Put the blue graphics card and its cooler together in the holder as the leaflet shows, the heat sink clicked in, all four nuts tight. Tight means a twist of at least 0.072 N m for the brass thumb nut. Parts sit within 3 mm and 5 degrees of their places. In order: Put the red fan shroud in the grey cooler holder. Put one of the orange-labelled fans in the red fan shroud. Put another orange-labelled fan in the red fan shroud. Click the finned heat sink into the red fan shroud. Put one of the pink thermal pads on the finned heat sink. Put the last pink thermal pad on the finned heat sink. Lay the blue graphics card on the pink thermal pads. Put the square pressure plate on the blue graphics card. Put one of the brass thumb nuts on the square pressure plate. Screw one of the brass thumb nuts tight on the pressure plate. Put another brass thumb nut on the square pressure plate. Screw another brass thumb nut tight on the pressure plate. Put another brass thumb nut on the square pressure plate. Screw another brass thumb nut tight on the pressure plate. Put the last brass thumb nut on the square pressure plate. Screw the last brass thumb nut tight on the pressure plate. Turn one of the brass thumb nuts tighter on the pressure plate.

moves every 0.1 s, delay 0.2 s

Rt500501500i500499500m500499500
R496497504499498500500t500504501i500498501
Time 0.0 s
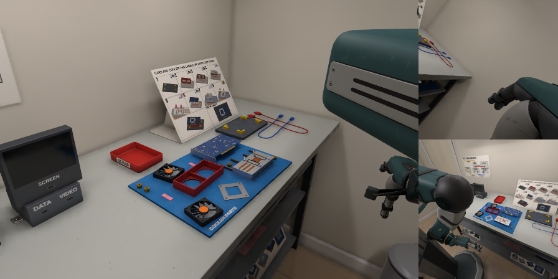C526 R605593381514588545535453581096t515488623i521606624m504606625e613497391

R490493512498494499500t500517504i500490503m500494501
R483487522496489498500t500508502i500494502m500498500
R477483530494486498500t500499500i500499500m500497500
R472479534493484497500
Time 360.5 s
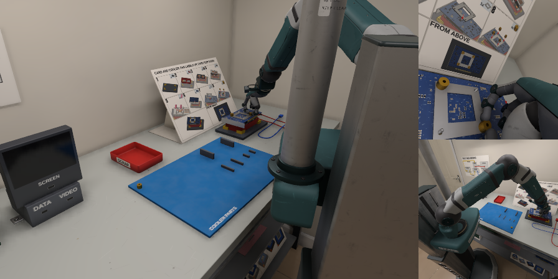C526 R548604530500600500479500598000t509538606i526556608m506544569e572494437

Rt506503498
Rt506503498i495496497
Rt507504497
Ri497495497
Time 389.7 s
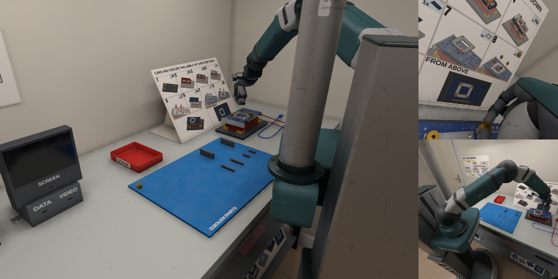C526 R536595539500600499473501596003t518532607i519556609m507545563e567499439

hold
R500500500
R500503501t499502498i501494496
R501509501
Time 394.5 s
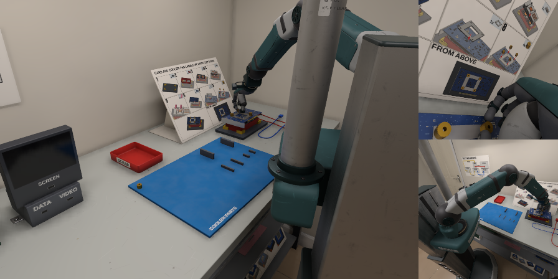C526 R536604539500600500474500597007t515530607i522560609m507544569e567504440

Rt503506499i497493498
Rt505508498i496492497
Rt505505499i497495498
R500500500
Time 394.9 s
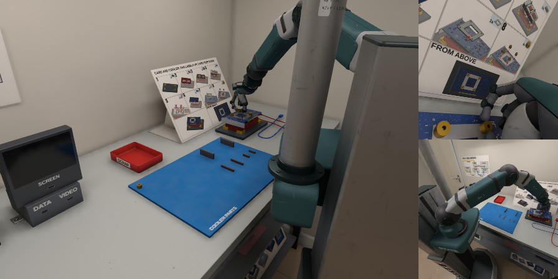C526 R536604539500600500474500597000t509534607i526554608m507544569e567504440

Rt505504498i496496497
Rt506504498
Ri496496497
Rt506504497i497495497
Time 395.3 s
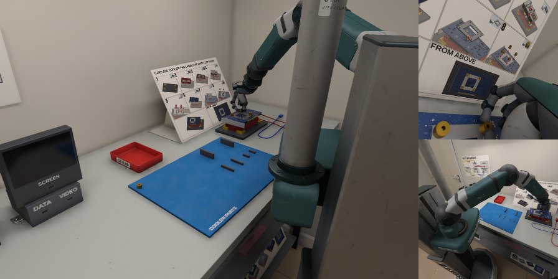C526 R536603539500600500474500597000t511535607i525554609m507544569e567504440

R500500500t506505497i497495497
hold
Rt504505497
Rt502499499i499501499
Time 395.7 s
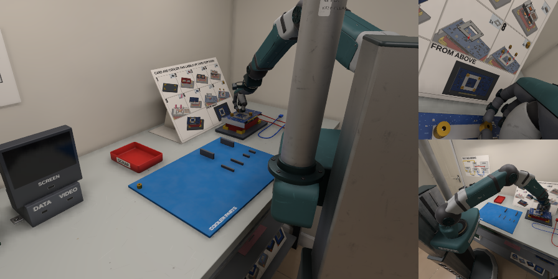C526 R536604539499600500474500597002t516533607i520556609m507544569e567504440

R500500500t501497499i499504499
hold
R500500500t497498500i502502500
Rt493500500i506500500
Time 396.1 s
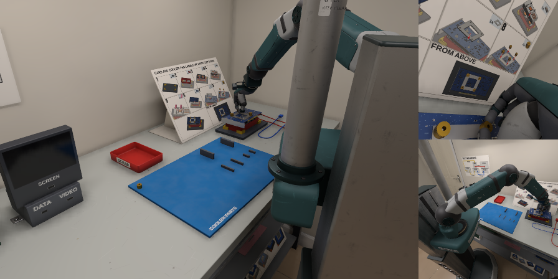C526 R536604539499600500474500597005t518532607i518558608m507544569e567504440

Rt491501500i509498500
R501500500t492502500i508497500
Rt496503500i503495500
Rt501506499i498493499
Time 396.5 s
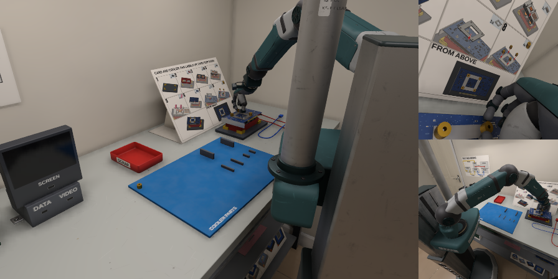C526 R536604539499600500474500597007t512531607i524560608m507544569e567504441

Rt504508499i495492498
Rt506506499
hold
hold
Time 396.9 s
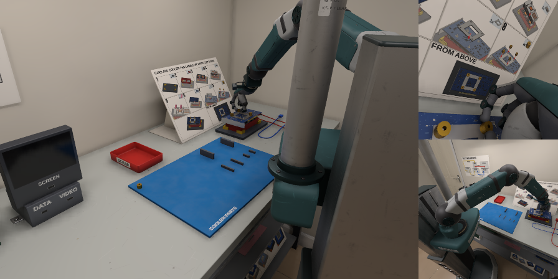C526 R536604539500600500474500597000t509535607i526553608m507544569e567504441

Rt505504498i496496497
Rt506504498
Rt506504497
Rt506505497i498495497
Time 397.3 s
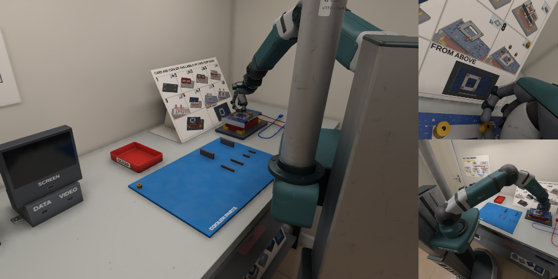C526 R536603539499600500474500597000t511534608i524554609m507544569e567504441

Rt505505497i498495497
hold
R500500500t502499499i498500499
Rt502498499i499502499
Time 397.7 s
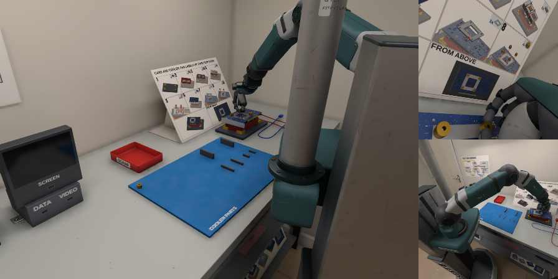C526 R536604539499600500474500597002t516533607i520556609m507544569e567504441

Rt501497499i499504499
Rt499498500i501503500
Rt495499500i505501500
Rt491501500i508499500
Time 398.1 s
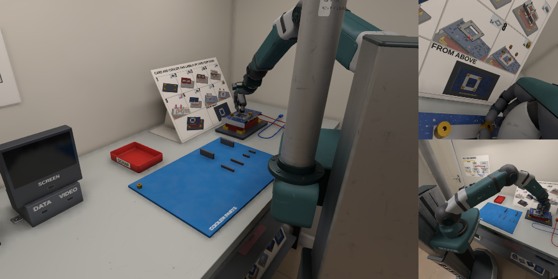C526 R536604539499600500474500597005t519531606i518559609m507544569e567504441

Rt490502500i508497500
Rt494503500i504496499
Rt500504500i500494499
Rt504507499i496493498
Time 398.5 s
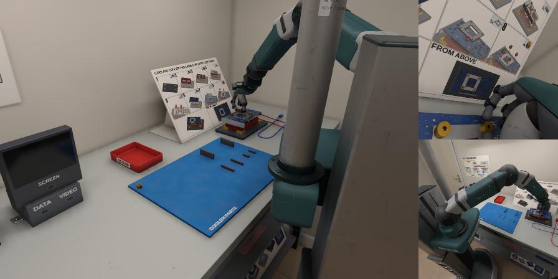C526 R536604539500600500474500597006t510531607i526559609m507544569e567504440

Rt505507498i496493498
Rt505505499
hold
Rt506504498i497496498
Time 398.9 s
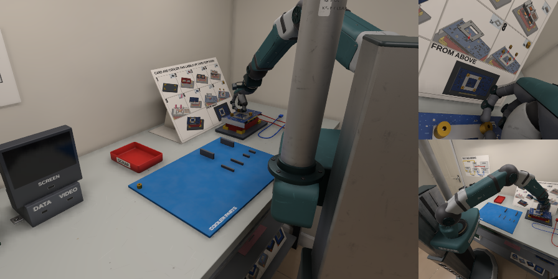C526 R536604539499600500474500597000t510535607i525554608m507544569e567504440

Ri496496497
Rt506504497i496496497
Rt506505497i497496497
Rt506505497i497495497
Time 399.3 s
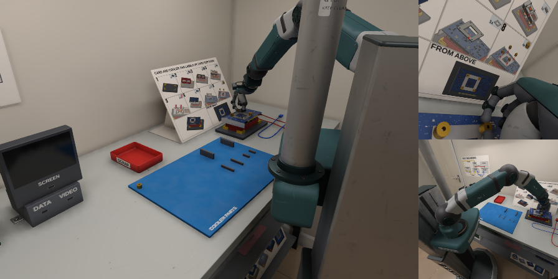C526 R536603539499600500474500597001t512534608i524555609m507544569e567504440

hold
Rt504505497
R500500500t501499499i499501499
Rt501497499i500504499
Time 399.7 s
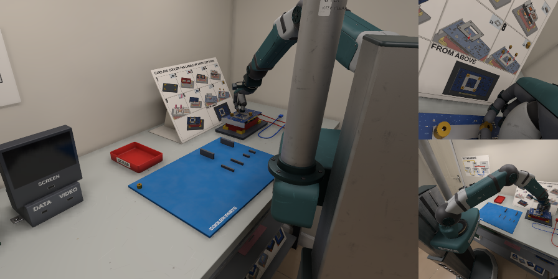C526 R536604539499600500474500597002t517533607i519556609m507544569e567504440

Rt500497500
Rt497498500i504502500
Rt493500500i507500500
R502500500t490502500i509497500
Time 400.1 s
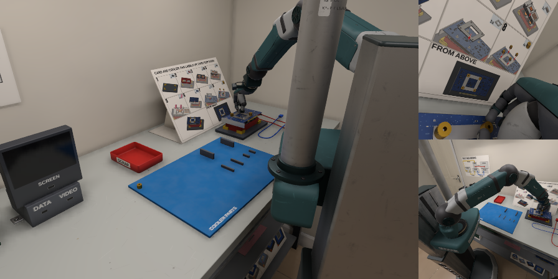C526 R536604539499600500474500597006t519531607i518559608m507544569e567504440

Rt492503500i506496500
Rt497504500i502495500
Rt502506499i497493499
Rt505507498i495492498
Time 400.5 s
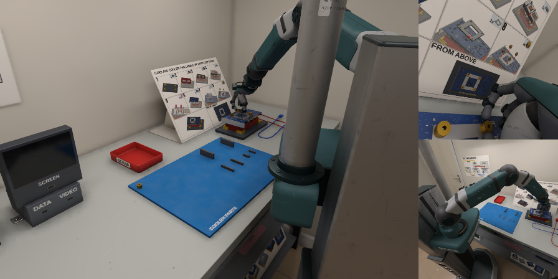C526 R536604539500600500474500597005t509532607i527558608m507544569e567504441

Rt505505499
R500500500i497496498
R500500500t505504498i497496497
Rt505504498i496496497
